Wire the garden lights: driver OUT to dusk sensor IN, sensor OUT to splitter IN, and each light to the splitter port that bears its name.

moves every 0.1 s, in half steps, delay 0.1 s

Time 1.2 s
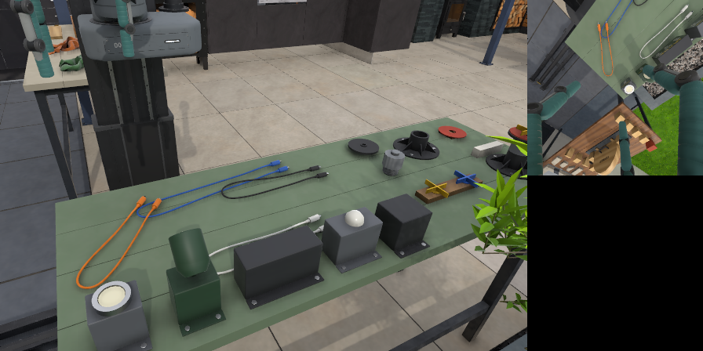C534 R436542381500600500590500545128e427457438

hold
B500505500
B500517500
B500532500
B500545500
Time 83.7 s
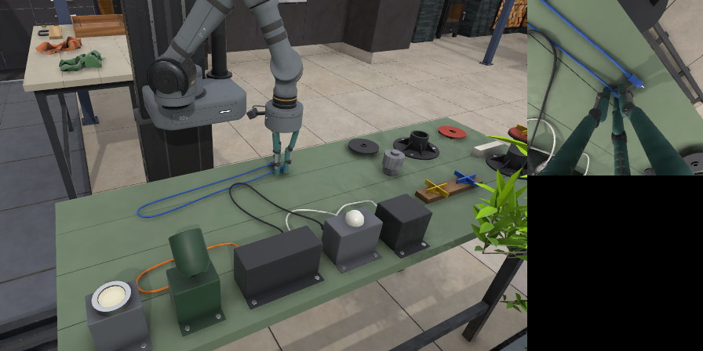C534 R518641473500600500457500590018e486518475

R477420516500520500500
R472400517500532500500
R469392507501542502500
R474402474501552502500
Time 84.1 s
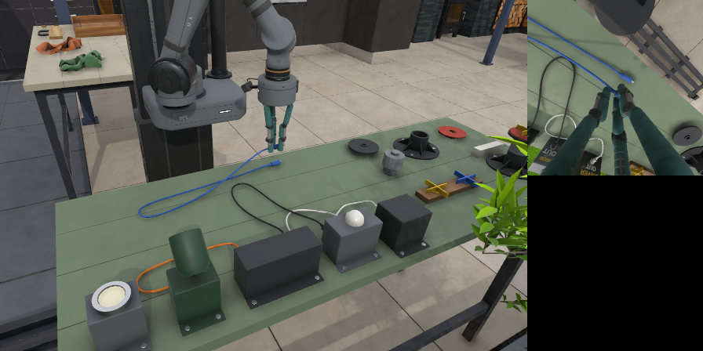C534 R512622476502600500474501597018e470510478

R484424435501558502500
R496458401501562502500
R506488381499566502500
R510504374499570502500
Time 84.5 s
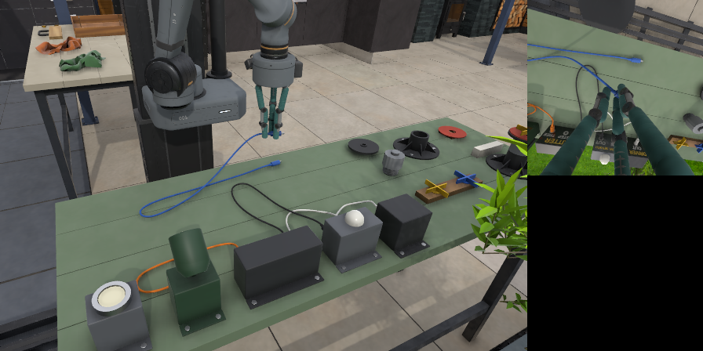C534 R510608461500600501518499598018e458507475

R506510374498570501500
R497520376496568499500
R486532377496568499500
R474544384498566499500
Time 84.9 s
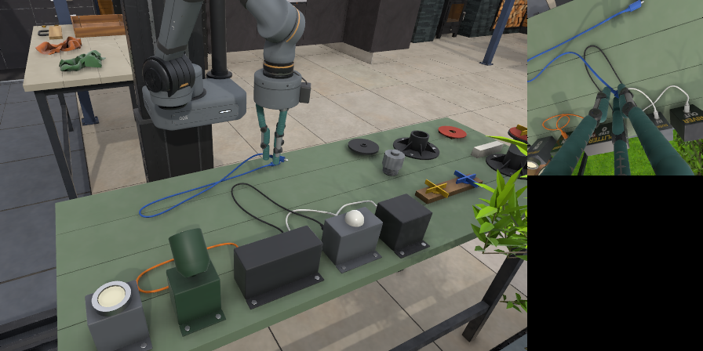C534 R510612434500600501565499576018e466511464

R465554392498562499500e503538432
R462562395496558499500
R464562397496552499500
R475558407498542499500
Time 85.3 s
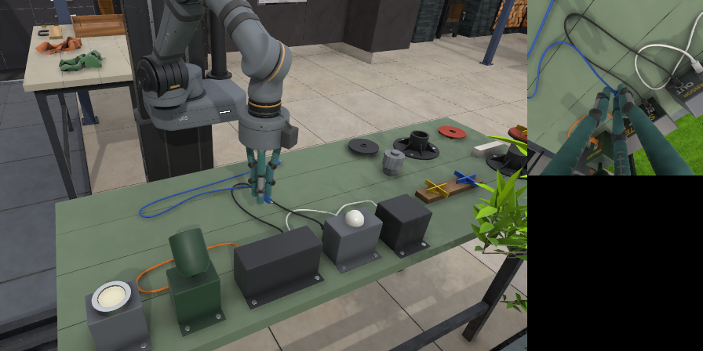C534 R503624411500600501592500540018e468519449

R484554418498532499500
R493540439496518501500
R499524462496508499500
R501512484
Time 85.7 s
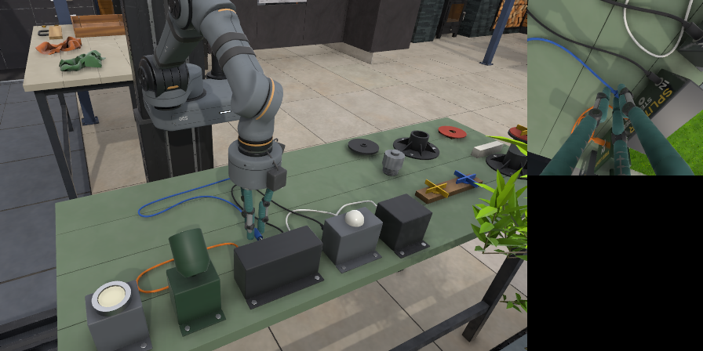C534 R501634396500600501598500521018e470529436

hold
hold
R501500498
hold
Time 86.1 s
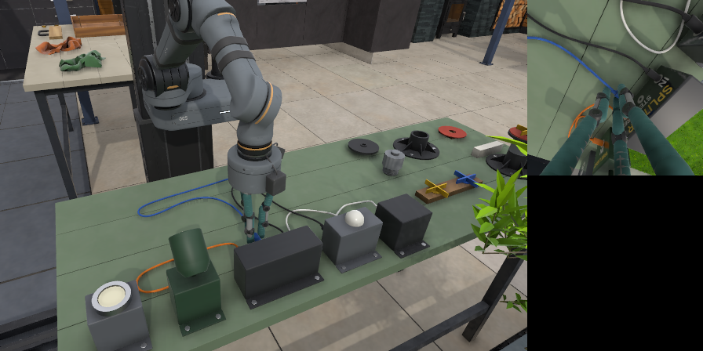C534 R501635395501600500598499520018e470530435

R500500500
hold
hold
hold
hold
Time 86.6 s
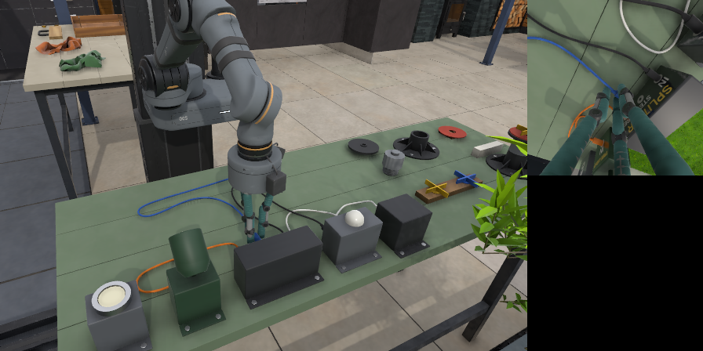C534 R501635394501600500598499520018e470530435

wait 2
R507508498
R516514494
R520514487499498502500
R519512485
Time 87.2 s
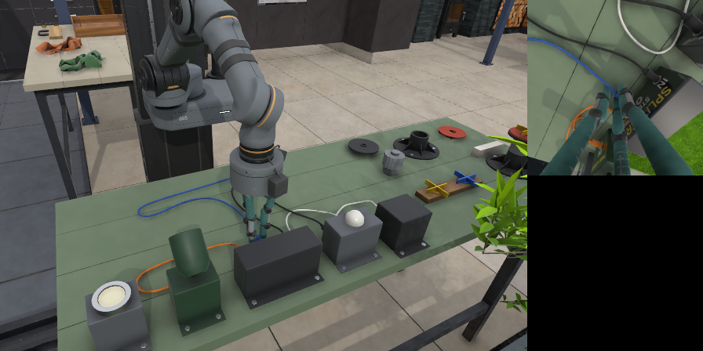C534 R502636394501600500598499520018e472531434

R513506485500498500500
R508502488
R505500489
R506500487
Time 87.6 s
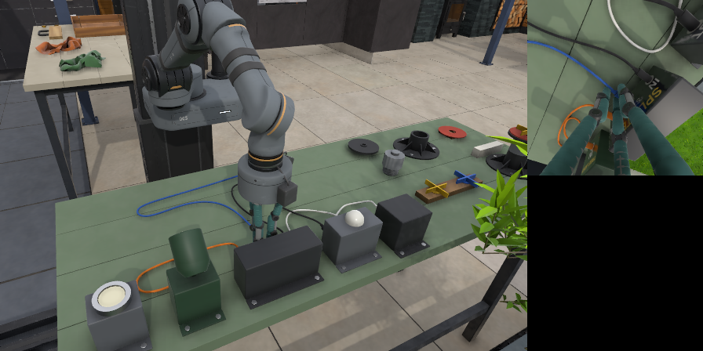C534 R506638391500600500598500522018e475535432

R510500480
R512500472
R512500472
R511500476
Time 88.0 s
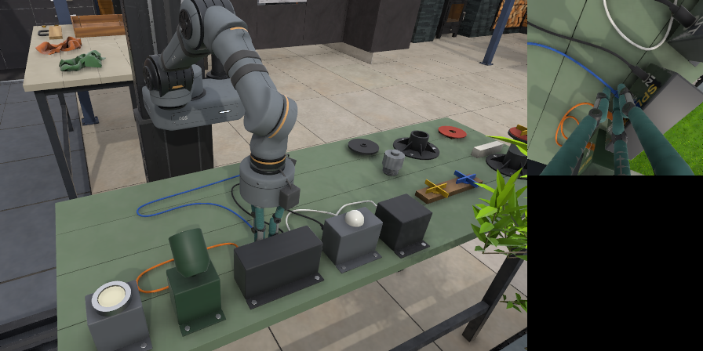C534 R506638389499600502598500521018e476537430

R506502487
R500502500
R497500503
hold
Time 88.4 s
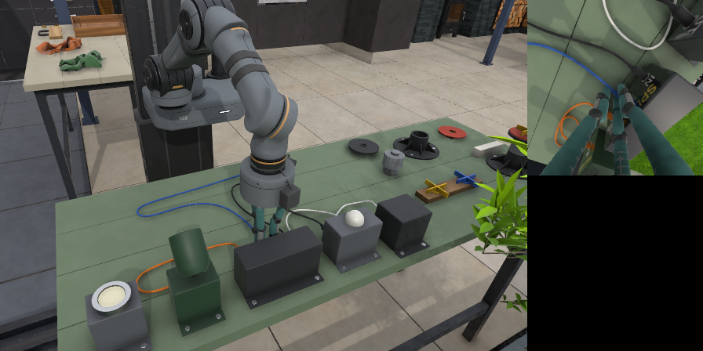C534 R506638389500600500598500521018e476536431

hold
R499500502500500500510
R499500502500500500509
hold
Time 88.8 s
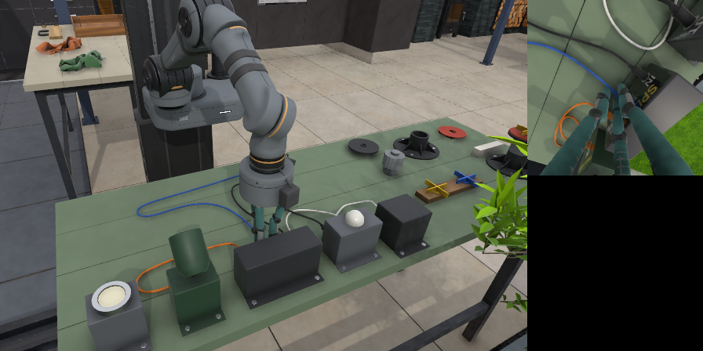C534 R506638389500600500598500522019e475536431

hold
hold
hold
R495490509
R490478520500498500500
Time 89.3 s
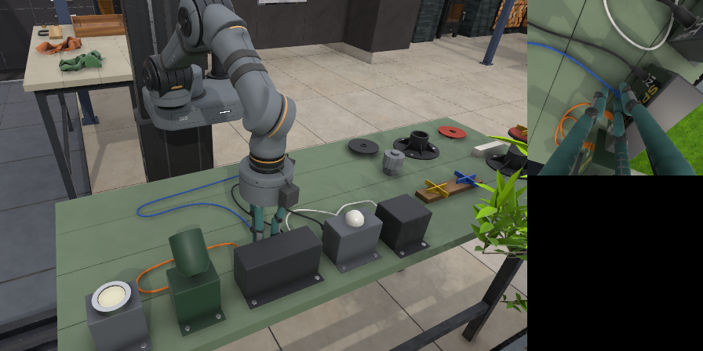C534 R506638389500600500598500522027e475535431

R481464542500488500500
R476458566502474501500
R487468586502452501500
R501486596502432501500
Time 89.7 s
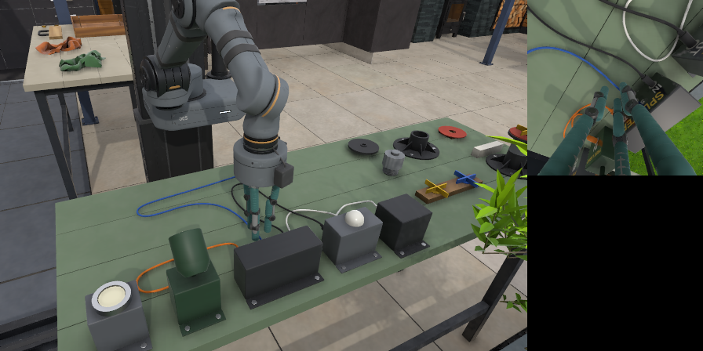C534 R503631398500600500595500531027e471527438

R511496591501422502500
R513500583501422502500
R515500577502422501500
R514500573502422501500
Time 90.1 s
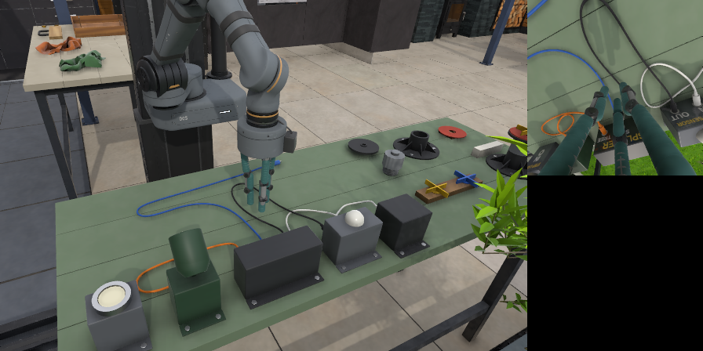C534 R504629418500600499564501577027e469519450

R511500568502422501500
R512500566502422501500
R512500566502422501500
R514500565502422501500
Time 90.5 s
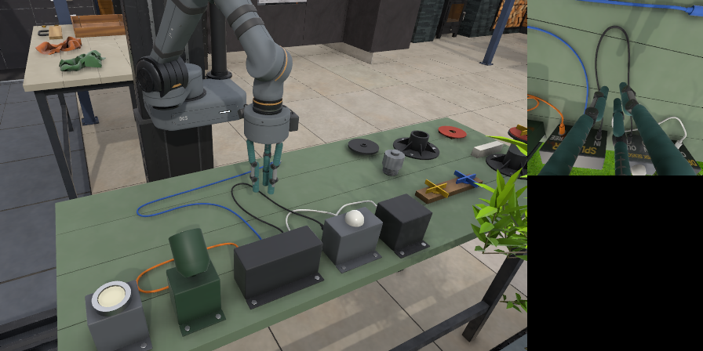C534 R506629433500600499509501600027e469516458

R514500565502424501500
R512502564500424500500
R512500566500422500500
R511500568502422501500
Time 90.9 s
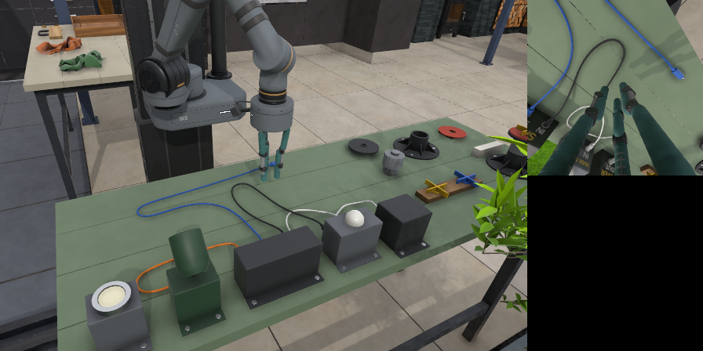C534 R509629448500600499451501587027e470514465

R513500570502422501500
R514500571502422501500
R515502577502422501500
R516504582500424500500
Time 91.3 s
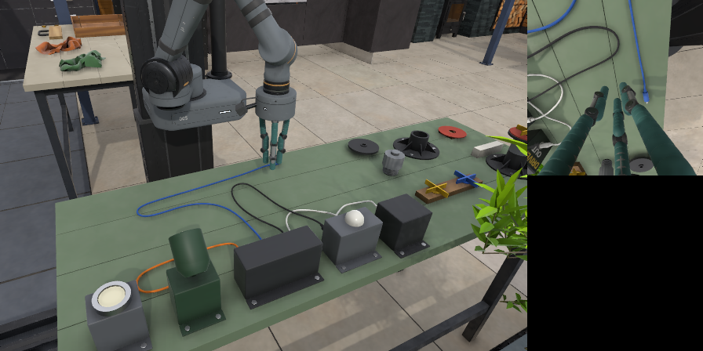C534 R512629463500600500410500544027e471513472

R515510584500432500500
R513516577502442501500
R509520555502458501500e521514521
R506520531502476501500
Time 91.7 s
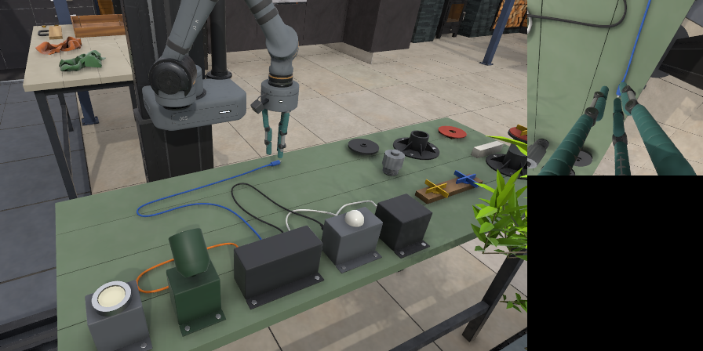C534 R515631481500600499400500492027e476512480

R501512511
R501504502501498498500
hold
R498500499
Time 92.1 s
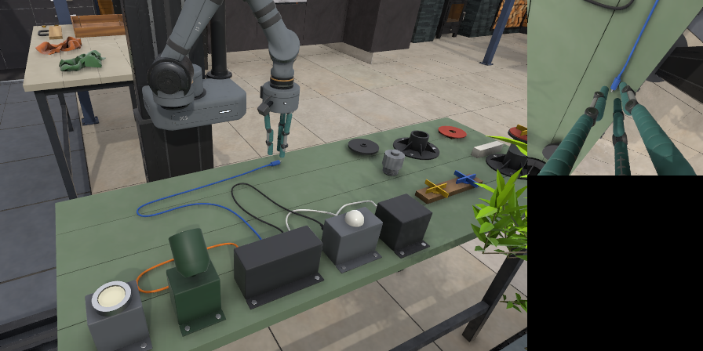C534 R516634485500600500402500481027e478514482

hold
hold
hold
R493504496500500500507
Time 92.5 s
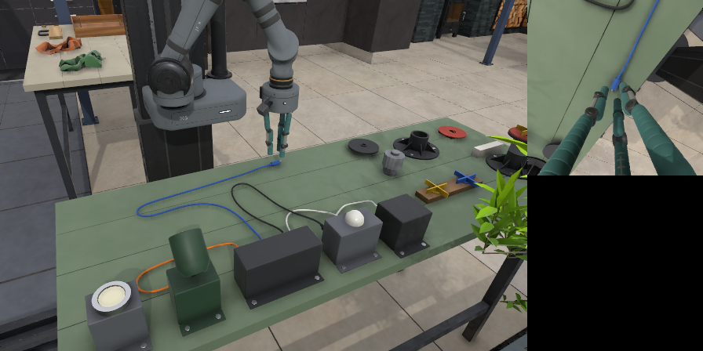C534 R515634485500600500402500481027e478514482

R486512492
R481524488502502501500
R479532487
R486532492
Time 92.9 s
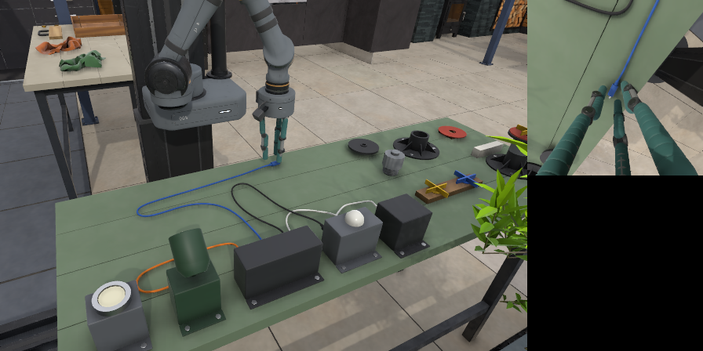C534 R512638483500600501402500482034e478515481

R496524499
R501518502
R501512502
R501506502
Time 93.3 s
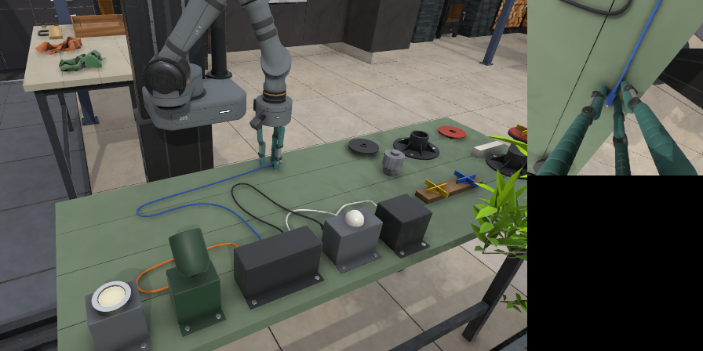C534 R511643483500600501402500482034e481518480

hold
hold
R500502500500500500466
hold
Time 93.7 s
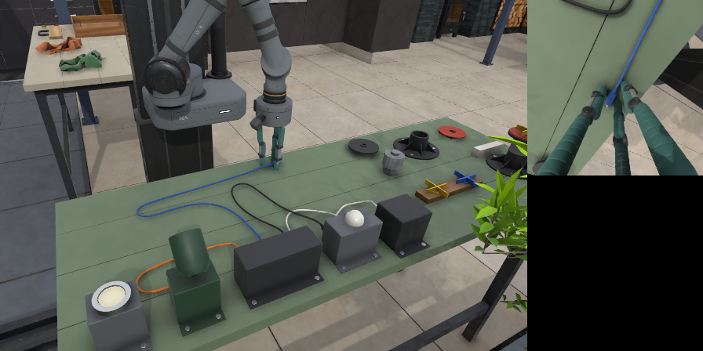C534 R511643483500600500402500482034e482518481

hold
hold
hold
hold
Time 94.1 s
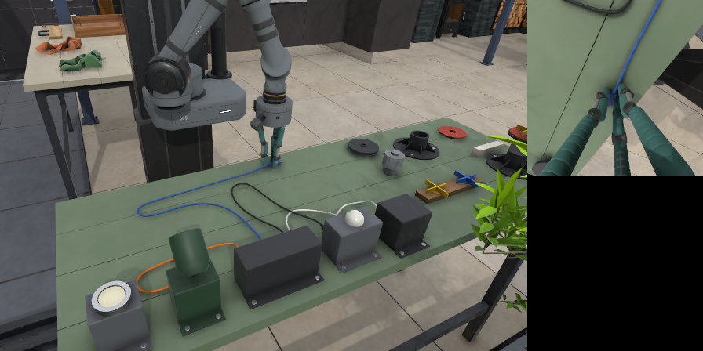C534 R511643483500600500402500482019e482518481

hold
hold
hold
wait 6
R498486499
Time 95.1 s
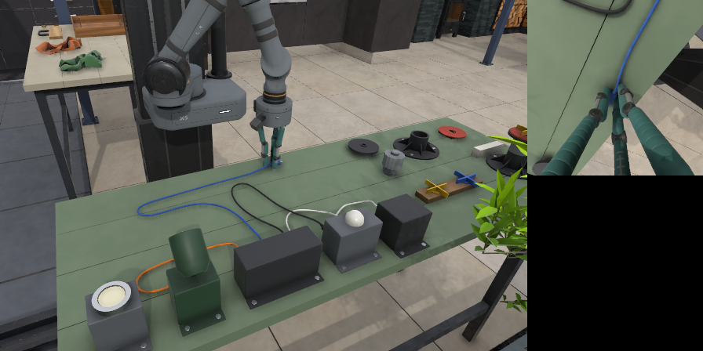C534 R511643483500600500402500482018e482518481

R497468497
R492444493498506499500
R489424488498512499500
R486420475498516499500
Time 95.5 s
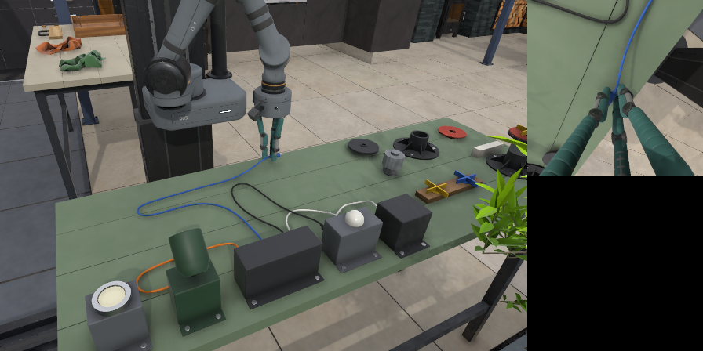C534 R510634482501600500401501485018e475514480

R486426463498518501500
R482440442496522501500
R480456427496524501500
R478474418496526501500
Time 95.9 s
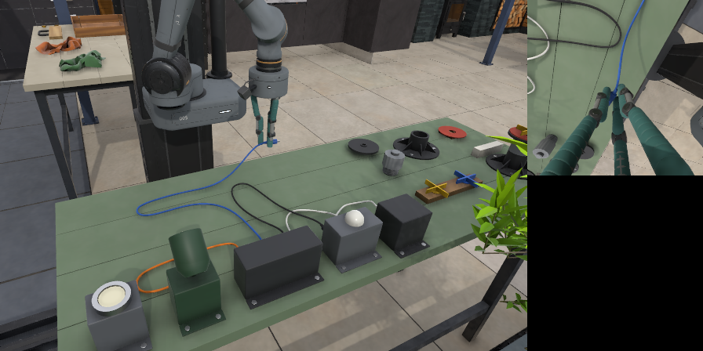C534 R507620474501600498400501498018e461508478

R479488415494528500500
R480492413492528500500
R478492412492530500500
R476492412494530500500
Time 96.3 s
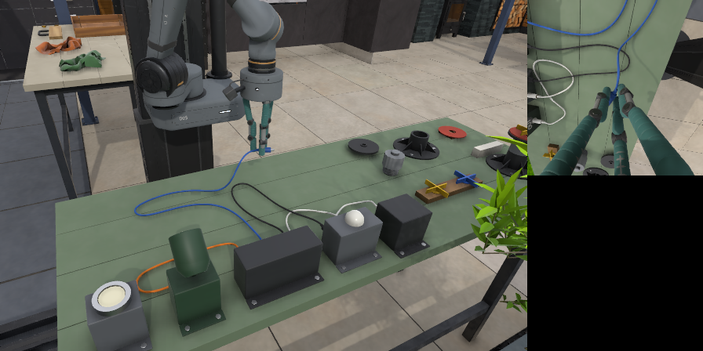C534 R502615453500600494402502521018e456508473

R474494413494530500500
R471496416493532502500
R466500419493534502500
R459506421491534502500
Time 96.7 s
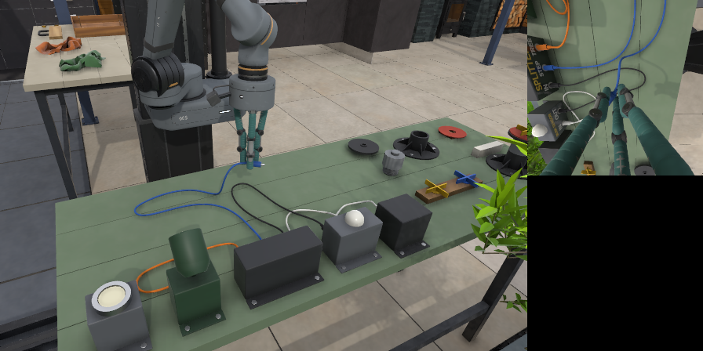C534 R496614434498600491410502544018e455509468

R451510425491532502500
R446514430493532502500
R443516433493532502500
R442518435493532502500
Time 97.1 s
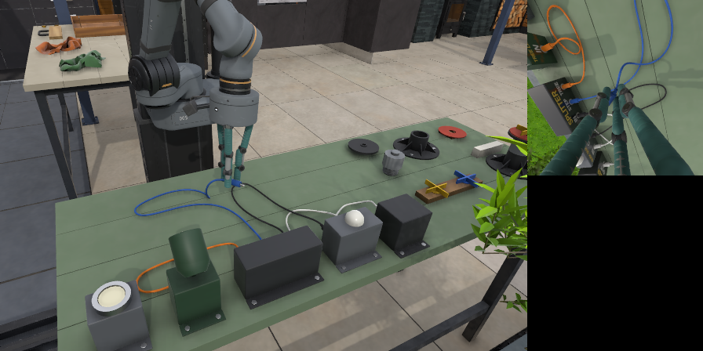C534 R485617417494599487424504565018e453511461

R442518435495532503500
R442516435494532505500
R442518435494530505500
R442518435494528505500
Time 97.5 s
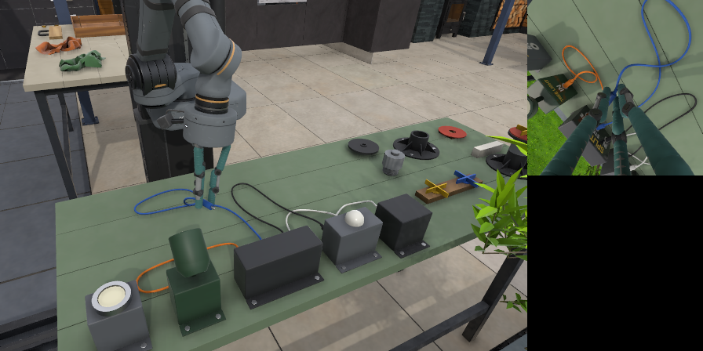C534 R472621403488598486443504582018e452514453

R442516435495528503500
R440516434495526503500
R441518437496524505500
R444520436496524505500
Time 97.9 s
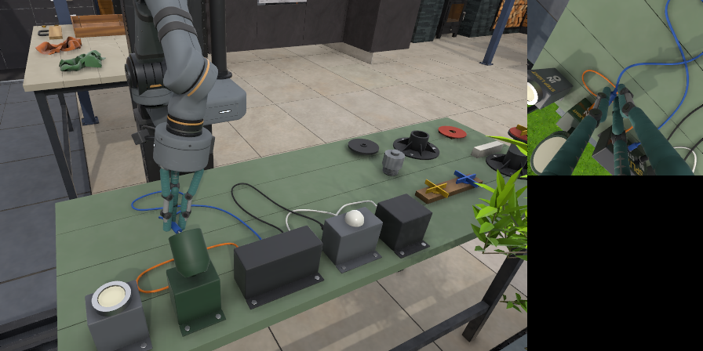C534 R459625388483598487461505592018e449519443

R449522433495522503500
R456528431495518503500
R463534433497514503500
R480530446497510503500
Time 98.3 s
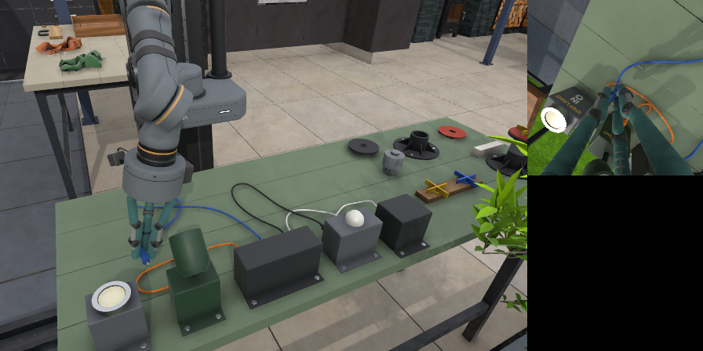C534 R448631373478597489476506597018e447527431

R496522465
R502510486
R501502496
hold
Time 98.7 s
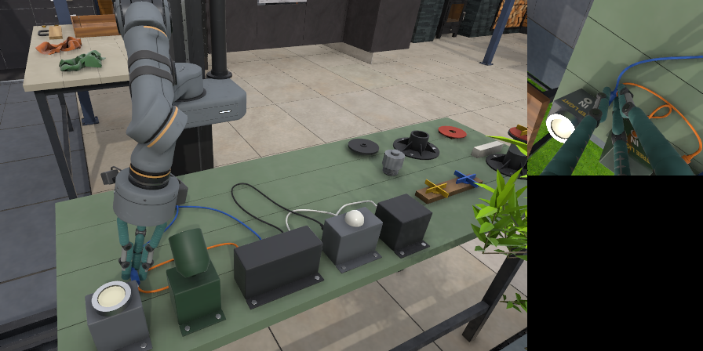C534 R446635367477597488479507598018e448534425

hold
hold
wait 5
R492504493
R483506487
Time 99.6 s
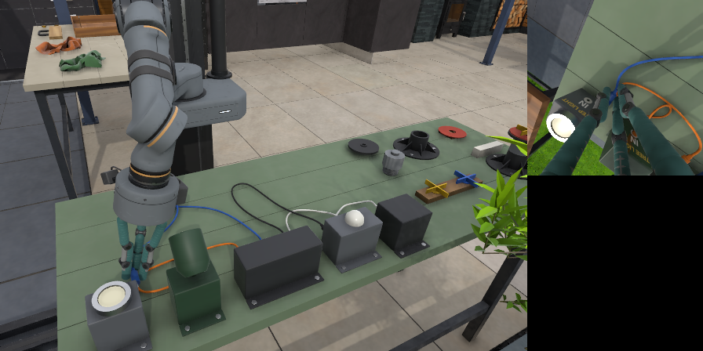C534 R446635367477597488479507597017e448534425

R469512476
R463514468
R474512469500498500500
R490506476
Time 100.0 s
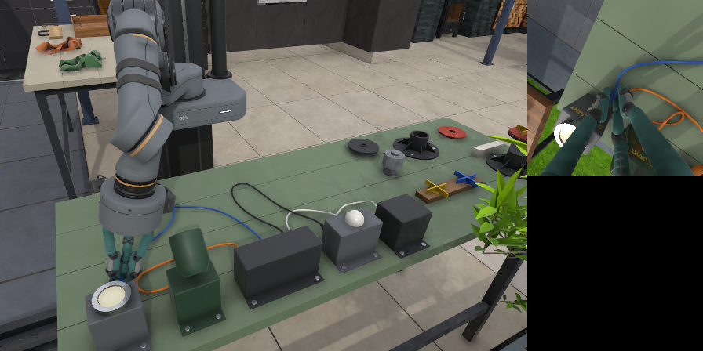C534 R441637362477597489479506598017e445538421

R503502482
R506500487
R505500489
R506500487
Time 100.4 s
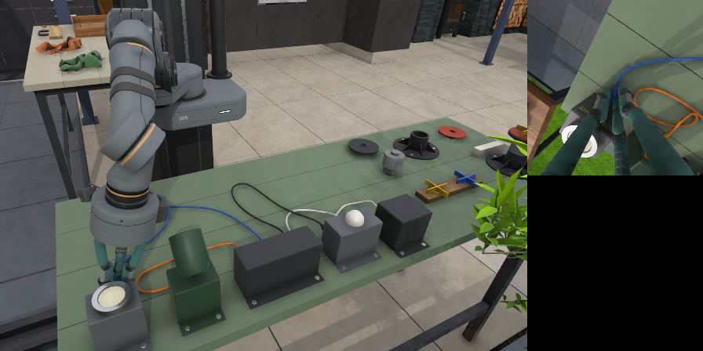C534 R440638358477597489478506597017e445541419

R510500480
R512500472
R516500467
R513500470
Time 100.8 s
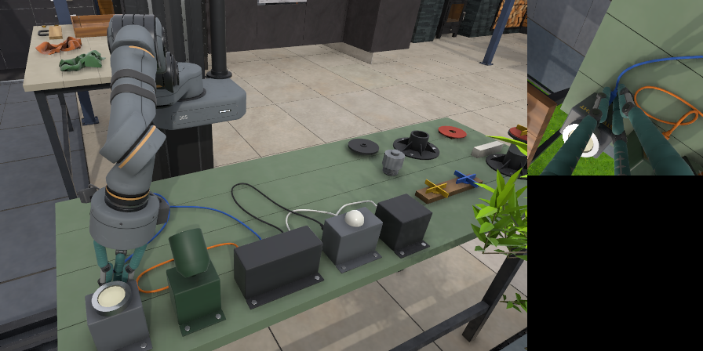C534 R441638357477597490479505598017e446544417

R506500487
R499500502
R499500504
R499500504
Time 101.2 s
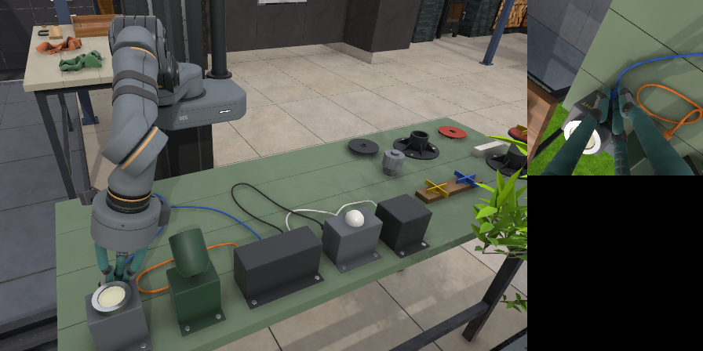C534 R441638356476596488478506597017e446543417

R499500504
hold
R499500504502500501510
hold
hold
